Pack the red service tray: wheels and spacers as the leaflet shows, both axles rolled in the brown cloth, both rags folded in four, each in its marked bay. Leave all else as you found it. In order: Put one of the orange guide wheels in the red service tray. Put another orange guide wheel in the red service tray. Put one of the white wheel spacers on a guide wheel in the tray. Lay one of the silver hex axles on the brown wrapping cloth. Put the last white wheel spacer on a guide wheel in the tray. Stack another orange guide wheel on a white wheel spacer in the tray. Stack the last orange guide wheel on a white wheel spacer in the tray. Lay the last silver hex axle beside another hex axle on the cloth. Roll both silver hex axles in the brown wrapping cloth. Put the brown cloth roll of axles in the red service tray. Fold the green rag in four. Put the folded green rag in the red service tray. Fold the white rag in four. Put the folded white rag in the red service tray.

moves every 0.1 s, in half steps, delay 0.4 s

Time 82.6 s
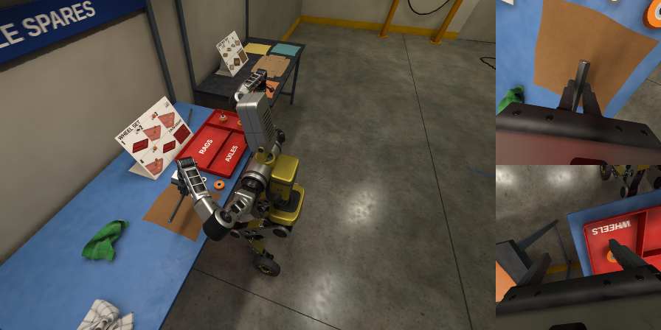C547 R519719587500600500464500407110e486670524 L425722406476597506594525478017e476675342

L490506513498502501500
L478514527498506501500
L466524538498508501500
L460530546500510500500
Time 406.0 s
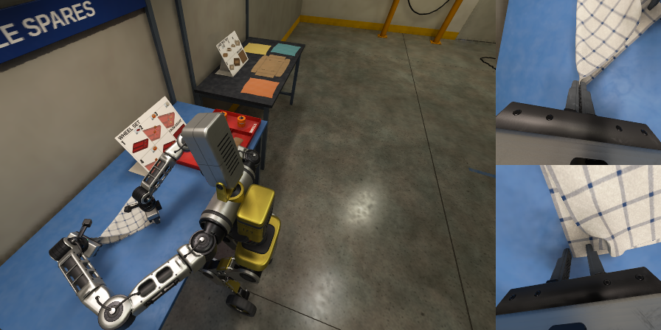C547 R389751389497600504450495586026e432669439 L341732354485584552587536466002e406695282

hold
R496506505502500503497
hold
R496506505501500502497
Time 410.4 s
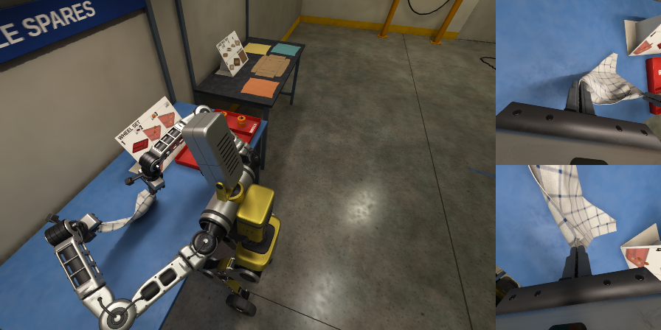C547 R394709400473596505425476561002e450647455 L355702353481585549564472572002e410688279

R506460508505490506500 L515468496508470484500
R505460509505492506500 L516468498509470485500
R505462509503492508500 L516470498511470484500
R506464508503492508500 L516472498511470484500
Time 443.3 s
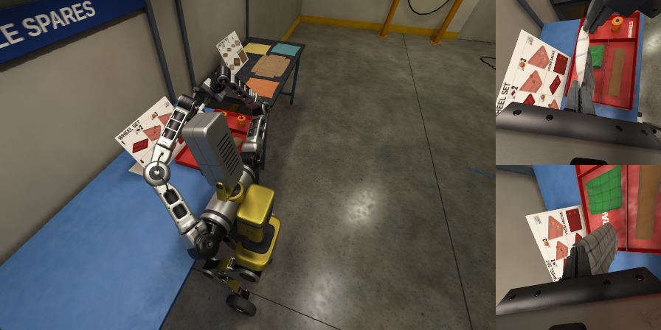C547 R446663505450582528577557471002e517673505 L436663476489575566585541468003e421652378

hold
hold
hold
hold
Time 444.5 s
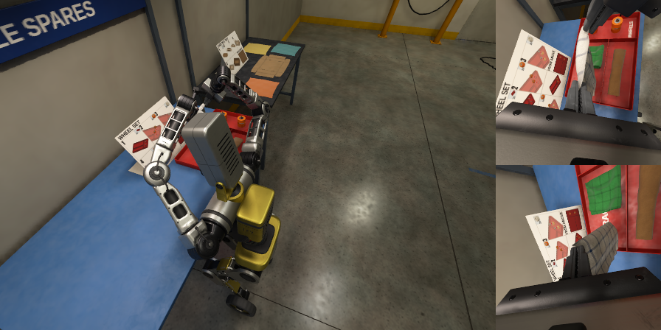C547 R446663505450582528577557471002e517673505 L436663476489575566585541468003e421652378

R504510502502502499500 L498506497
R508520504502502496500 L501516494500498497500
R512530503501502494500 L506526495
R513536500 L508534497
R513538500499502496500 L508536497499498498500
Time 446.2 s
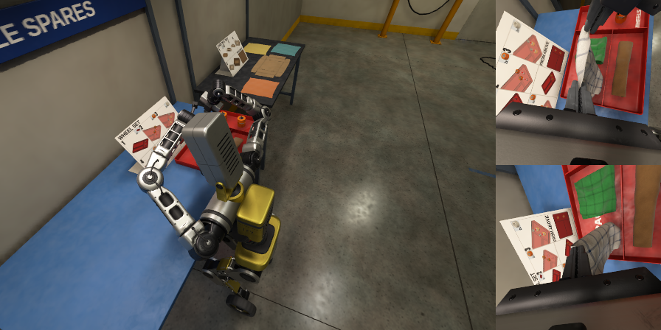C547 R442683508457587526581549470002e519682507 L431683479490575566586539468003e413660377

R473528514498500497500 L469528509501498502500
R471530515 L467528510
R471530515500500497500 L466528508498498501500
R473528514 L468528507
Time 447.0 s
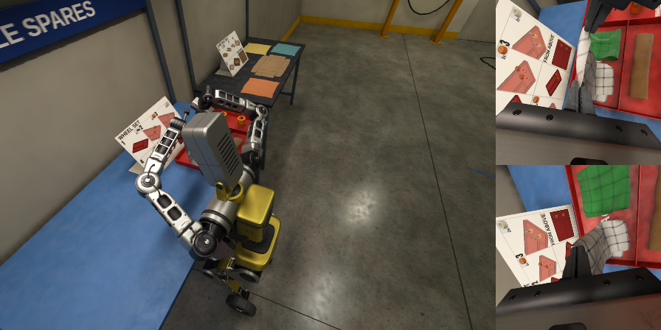C547 R429694513460589523583546469002e514681508 L418694484489574566586541468003e409668378

R473528514 L468528507
R472528516499500498500 L468530507
R471530515 L466530508500498503500
R473530514 L466528508
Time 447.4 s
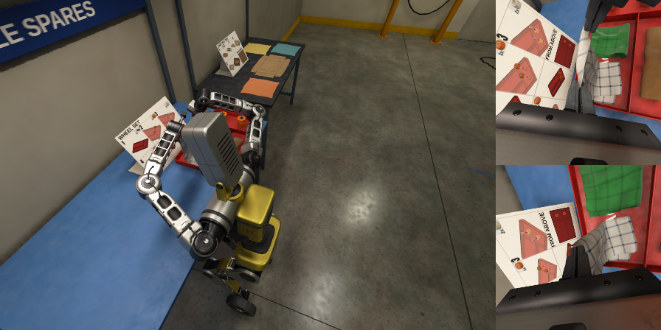C547 R423700515460589522584545469002e511681509 L412700486488574566585542469003e407672379

R473530514 L468528507
R471530515500500497500 L468530507
R474528515 L468528507
R480524513 L474522505
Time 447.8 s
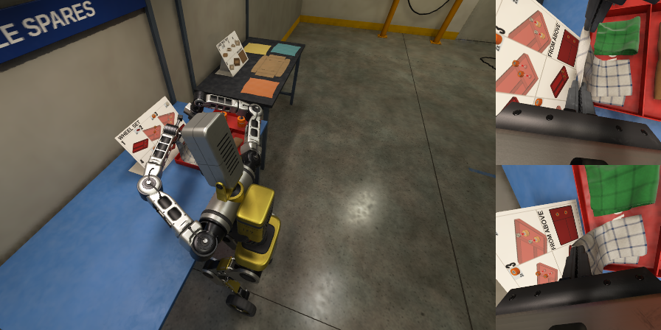C547 R417705517460589521584545469002e507680509 L407706488487574566585542469003e407676381

R487518510 L482516503498498501500
R493510508
L493504498
hold
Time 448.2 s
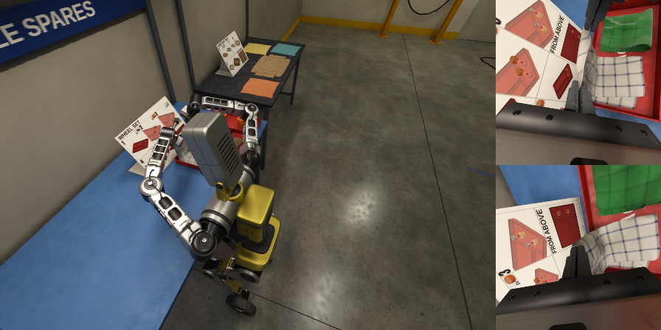C547 R410712519461590520584544469002e503680509 L400712490487574566585543469003e407681382

hold
hold
R510488497 L505488491500500500500
R521472491 L516472488
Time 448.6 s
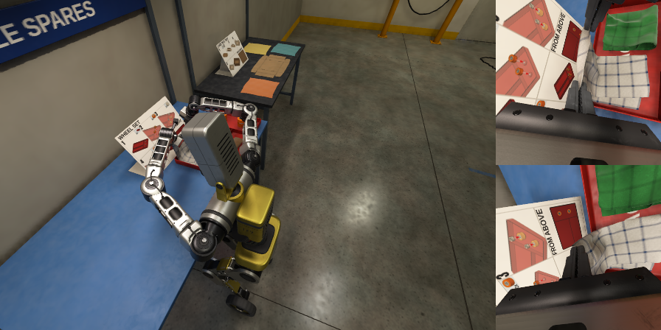C547 R409713520461590520584544469002e501680509 L398713491486574565585543469003e407682383

R533454487 L526454485
R539444488502502499500 L535442483
R542438485503502500500 L539436482500500497500
R542438485e521486494 L539436482
R539436485503502500500 L538436484500500497500
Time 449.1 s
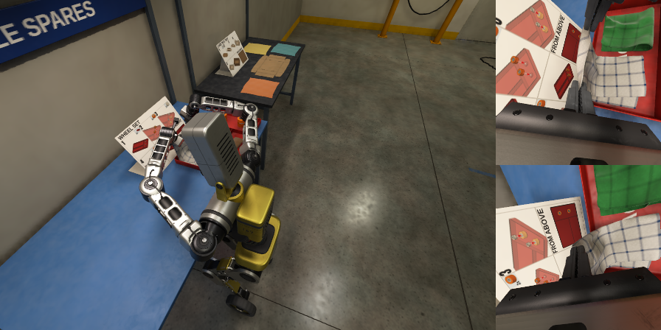C547 R411710519461590521584544469002e502680509 L400710490486574566585543469003e407680382

R536434485 L535436483
R526432485501500502500 L527432482499500498500
R517430482502500503500 L517428482
R511428481501500504500 L511426481
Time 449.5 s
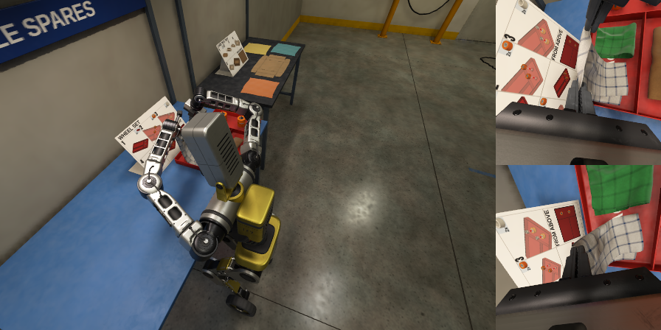C547 R420697516460589522583545469002e507678508 L409697487487574566585542469003e408672380

R508426481501500504500 L510426480497500500500
R505428481501500504500 L507428480
R503434478501498504500e491462485 L503434478498498501500
R489452466498496504500 L490454465497496502500
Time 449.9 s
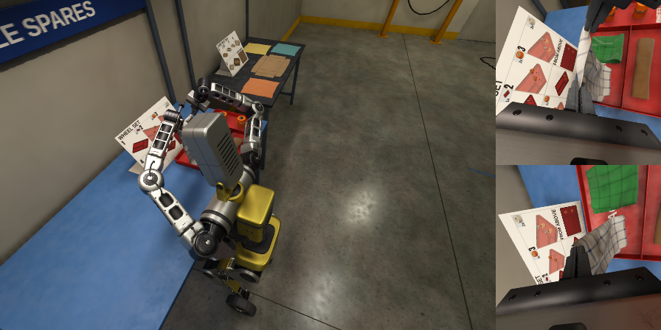C547 R425682512458588523582548470002e508674507 L415682483488574566586541469003e412664379

R475474454500496503500 L479472450495494504500
R462490444498496501500 L468488442494492505500
R457498437498494501500 L463496435492490503500
R456500436498492501500 L462500434492490503500
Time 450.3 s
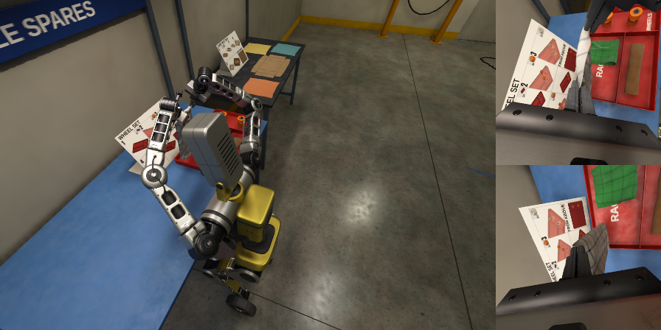C547 R427666507454586523581551470002e505667504 L416667479488575565586541469003e417657379

R454500434498492501500 L460502432492490503500
R454500434498494501500 L460502432491490505500
R456500436497494500500e466472478 L462500434491490505500
R456502436496492501500 L463498435492492503500
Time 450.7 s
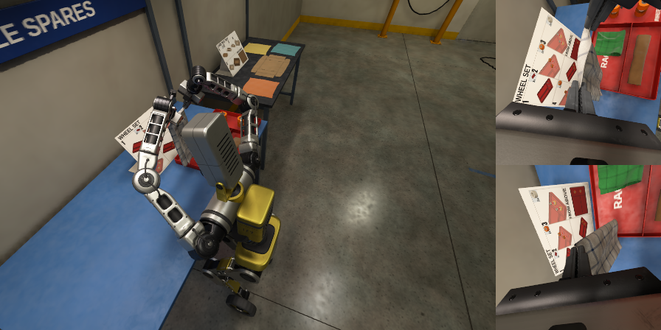C547 R420663496452586520581552473002e500661502 L410663467482578560586542472003e412654370

R456500436497492502500 L462500434491492502500
R454502437498492501500 L462502434491490502500
R452502438498492501500 L460502435492488503500
R451502439498490504500 L460502438492488503500
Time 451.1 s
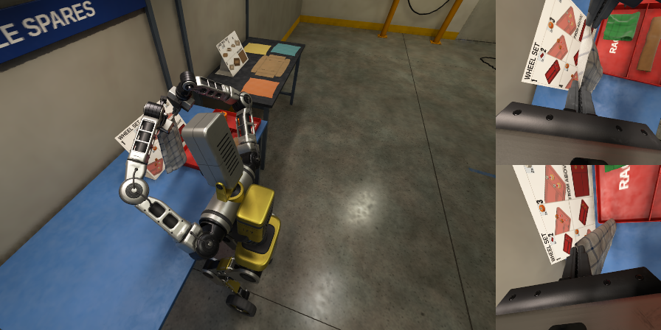C547 R410663481451586517582551476002e491655497 L402663452475580554587543476003e406653359

R449502441498488504500 L458504439494488502500
R449504443498488504500 L458504439495486504500
R446506443499488506500 L458504439495486504500
R446506443499488506500 L459504441494486502500
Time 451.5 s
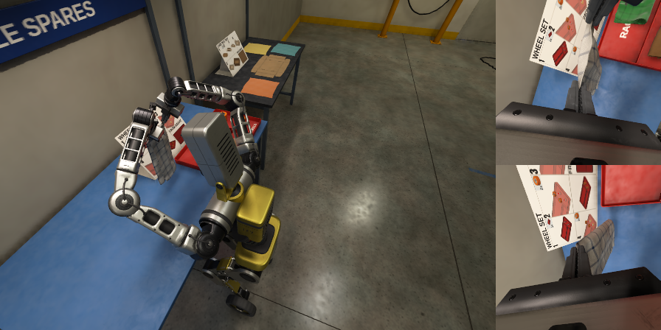C547 R400663467450586512583552480002e482651492 L393663437470582548588544480003e403653348

R446504443498488504500e460492465 L459506441494486502500
R446504443498486504500 L458504442496486501500
R448504442499486506500 L458504439494486502500
R444508444498488507500 L456506443494486502500
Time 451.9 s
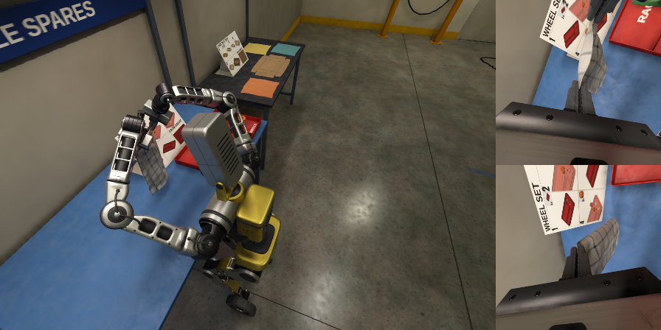C547 R388664454446584506583554487002e472649486 L384664424463583541588545487003e400654338

R441510447496488505500 L454508447494486502500
R441512452496488505500 L451512452494486502500
R439514456498488507500 L449516453494486502500
R437516458498486507500 L447516455494486502500
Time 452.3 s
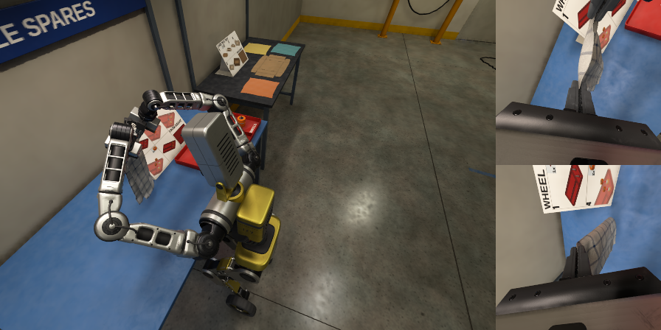C547 R377665441444583500583556494002e463648478 L375665411458584534589546495003e399655330

R436516456498486507500 L447514455494486502500
R436516456498488507500 L449514456493486500500
R440516458498490507500 L450516458494488499500
R452512467496492505500 L459512466496490501500
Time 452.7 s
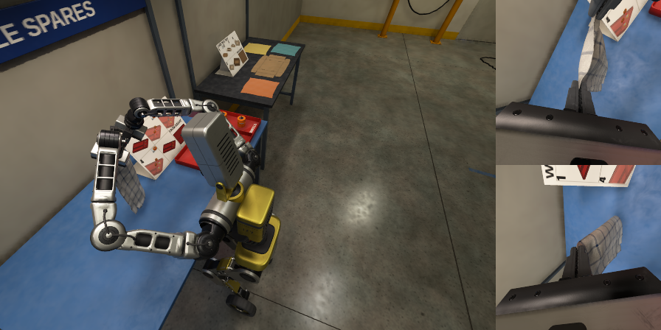C547 R364668431441580493581559500002e453651469 L364668400454585526588547502003e398658324

R467508477498494504500 L473508478497492502500
R484502489500496503500 L487502490
hold
R500500500
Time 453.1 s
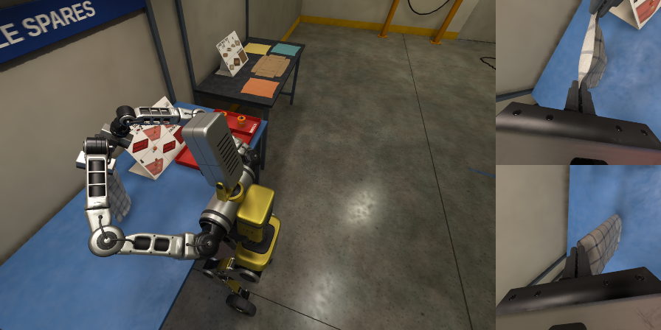C547 R350672421439578485578563507002e443656459 L353671390452586517588548508003e397660321

hold
hold
hold
hold
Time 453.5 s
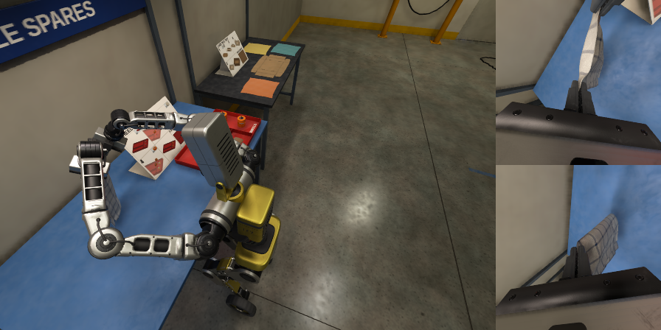C547 R345673418438576483576564508002e440658454 L349672387450586514587549511003e397661320

hold
hold
hold
hold
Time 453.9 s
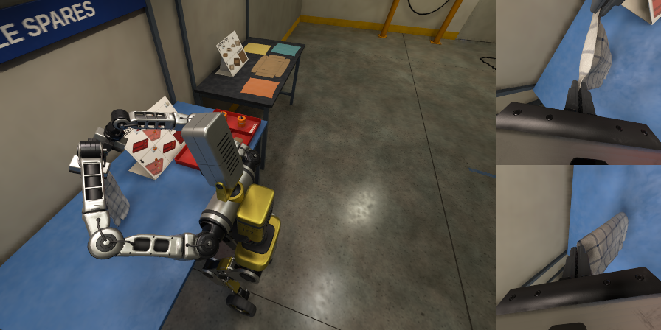C547 R345673418438576483576564508002e440658454 L349672387450586514587549511003e397661320

hold
hold
hold
hold
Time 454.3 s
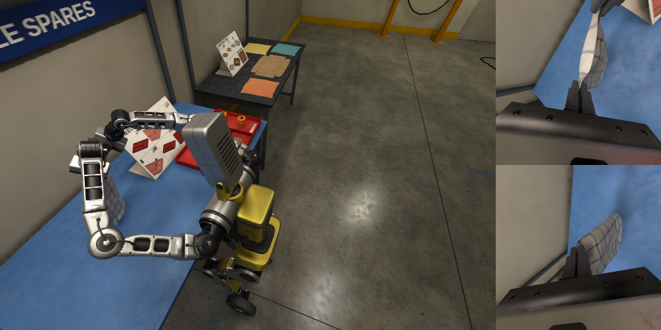C547 R345673418438576483576564508002e440658454 L349672387450586514587549511003e397661320

hold
hold
hold
hold
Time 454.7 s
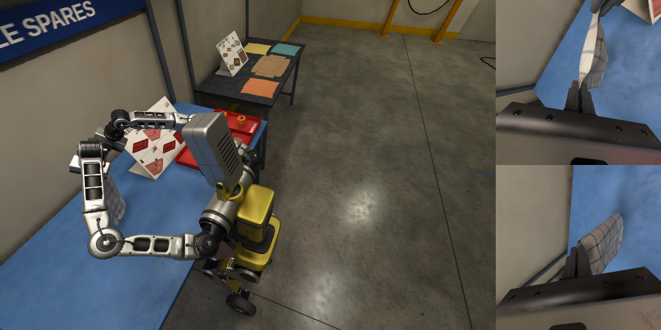C547 R345673418438576483576564508002e440658454 L349672387450586514587549511003e397661320

hold
hold
hold
hold
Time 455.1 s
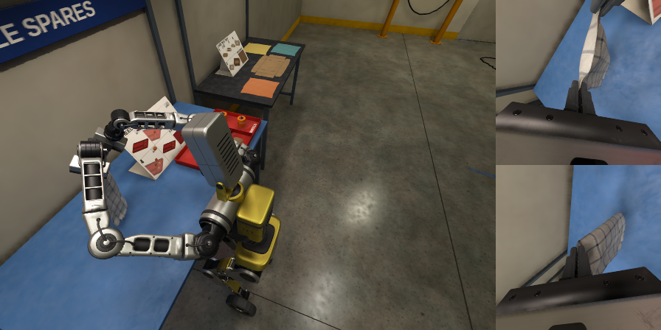C547 R345673418438576483576564508002e440658454 L349672387450586514587549511003e397661320

hold
hold
hold
hold
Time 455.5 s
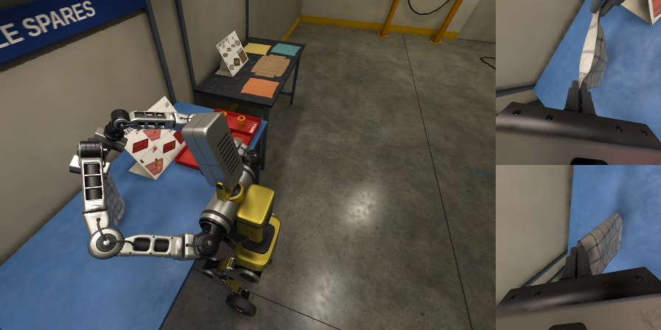C547 R345673418438576483576564508002e440658454 L349672387450586514587549511003e397661320

hold
hold
hold
hold
hold
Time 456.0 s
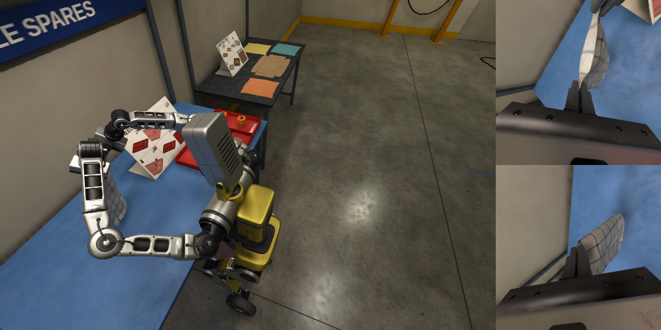C547 R345673418438576483576564508002e440658454 L349672387450586514587549511003e397661320

hold
R507506500502500499500 L508508504500500497500e503496498
R517514499502498496500 L515518506501502494500
R523524500501498492500 L522528506501502494500
R527532502500500487500 L525534503500500493500
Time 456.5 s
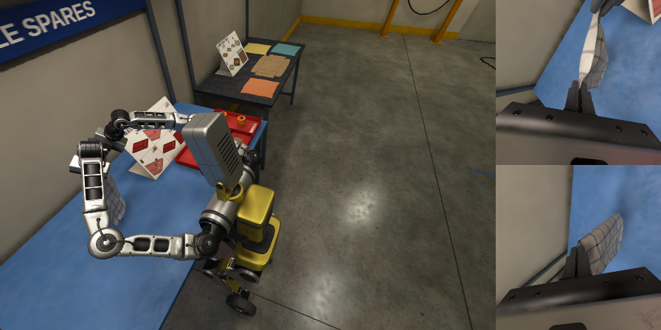C547 R345673418438576483576564508002e440658454 L349672387450586514587549511003e397661320

R530536502502500486500 L527534502500498493500
R531534504501498489500 L531534504501500492500
R532532503501498489500 L534532504501500492500
R534530504501500489500 L534530504500500493500
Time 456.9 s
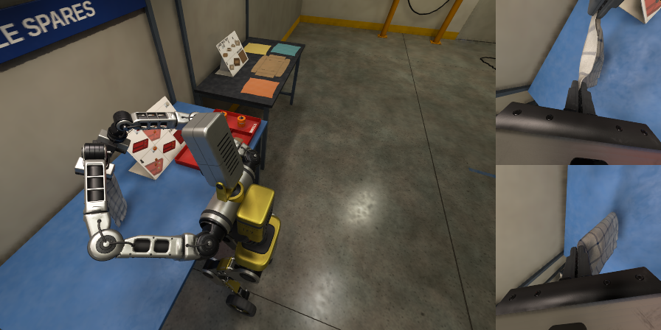C547 R349677418442579483579560509002e441658457 L353677388454587515589545510003e397661318

R535528503500500490500 L535528503500500493500
R536528505500498490500 L535530503500498493500
R535530503499498488500 L535530503500498493500
R535530503499500488500 L535530503500500493500
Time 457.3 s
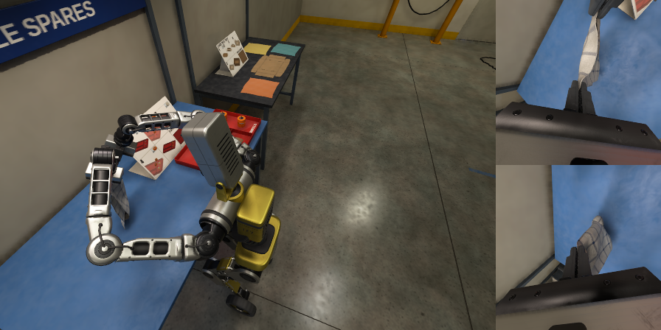C547 R356684418449584484584553510002e443659463 L360684389458590515591540511003e396664316

R534530504500500490500 L534528504500500493500
R534530504500498490500 L534530504498500494500
R531532504500498490500 L534532504497500492500
R531534504500500490500 L531534504498500491500
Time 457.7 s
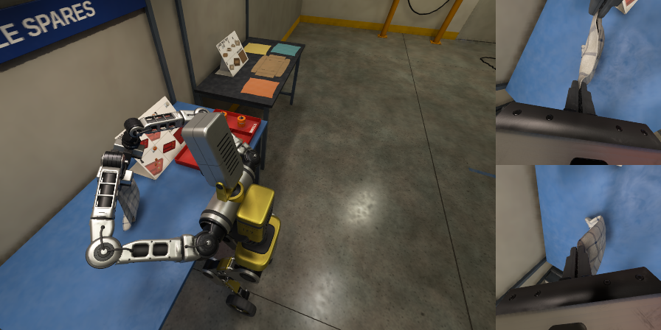C547 R364690419455588483588547510002e445660468 L367690390463592514593536511003e395666315

R531534504500500490500 L531532504500498493500
R531534504500498490500 L531532504498498494500
R530534502498498491500 L531534504498500494500
R530534502498500491500 L531534504498500491500
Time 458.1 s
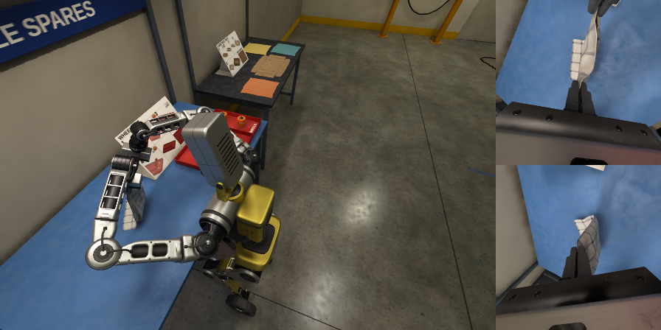C547 R370696420461590483590541511002e447661473 L374696390467593513594532511003e395668315

R532532503500500490500e511502514 L530532502498500491500
R531532504500500490500 L530534502498500494500
R531532504500498493500 L531534504498498494500e498502504
R531534504498498491500 L531532504498498491500
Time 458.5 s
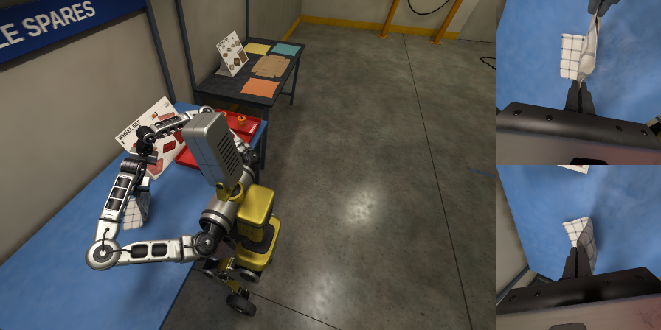C547 R378705421468593482593535511002e449663478 L381704391472595512596527511003e394670315

R531534504500500490500 L531532504498500491500
R531534504500500490500 L531534504500500493500
R531534504498500491500 L531534504498500494500
R531534504498500491500 L532532503498500494500
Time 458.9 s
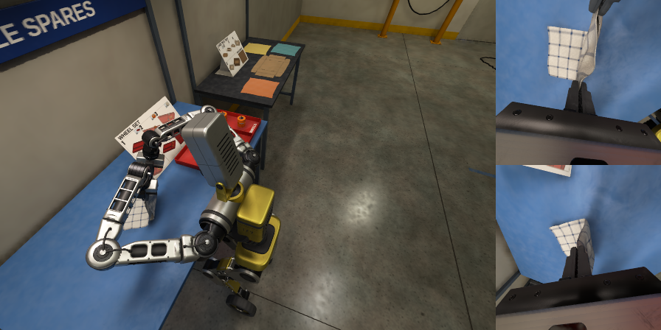C547 R384712422473595481595529511002e451665481 L388712392477597510597522511003e393671316

R530532502500498490500 L531532504500500493500
R530532502500498490500 L530534502498500491500
R531534504500500490500 L530534502497500492500
R531534504498500491500 L531534504498500494500
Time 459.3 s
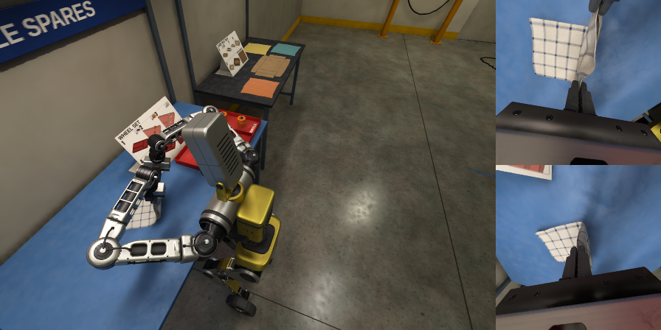C547 R391719423480596481597522511002e453667485 L395719393482598509598517511003e392673317

R531534504498500491500 L531532504498500494500
R531534504498500491500 L531532504497500492500
R530534502498500491500 L531534504500500493500
R528534504501500492500 L530534502500500493500
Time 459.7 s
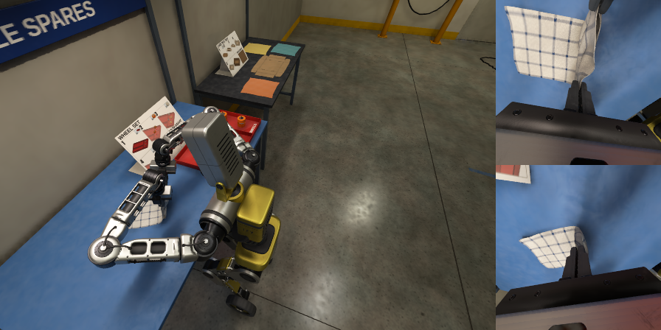C547 R398727424487597480598516511002e454670487 L402726394487599507599512511003e390676320

R528534504501500492500 L528534501498500494500
R530534502500500493500 L528534504496500495500
R528534504500500493500 L528534504496500495500
R528536504500500493500 L528534504498500494500
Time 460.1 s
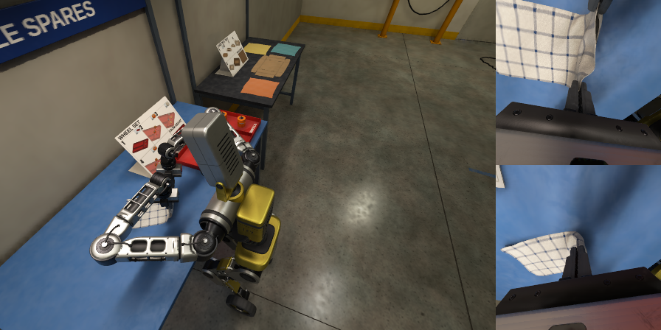C547 R405734424493598479599510511002e455673490 L409734395492599506599507511003e389679323

R528536504500500493500 L528536504498500494500e496510518
R528534504500500493500 L528534504
R521526501 L521526501498500497500
R514518502500500497500 L514518502
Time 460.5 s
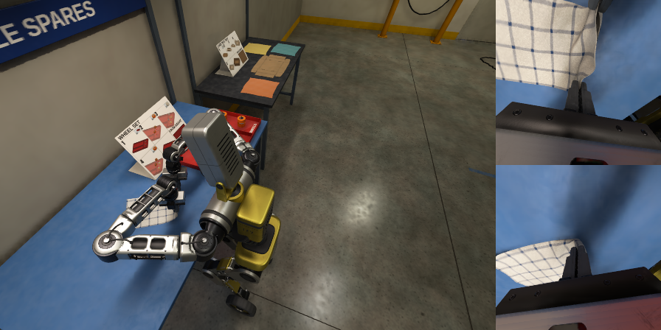C547 R411742425498598479599504511002e456676492 L415741395496600504599504511003e388682327

L507510500
R503502500
hold
hold
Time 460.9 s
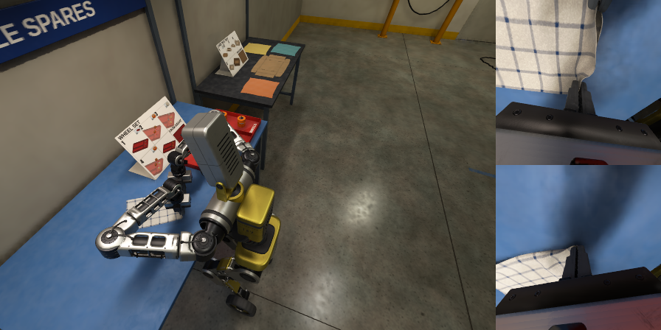C547 R416748426502598479599501511002e457680494 L420747396498600502599501511003e387685331

hold
L500504500
L500508500
L501508502
hold
L500502500
